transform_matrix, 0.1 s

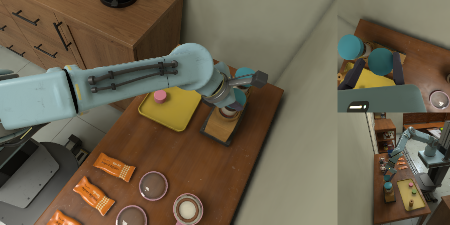R 713 438 189, 60 36 -71, 53 -85 2, 66. Camera 705 91 661, -23 44 -87, 86 51 3
matrix: 0.598 0.527 0.604 0.713 0.389 -0.850 0.356 0.438 0.701 0.022 -0.713 0.189; gripper: 0.066

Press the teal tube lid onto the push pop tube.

matrix: 0.598 0.527 0.604 0.713 0.388 -0.850 0.358 0.437 0.702 0.020 -0.712 0.192
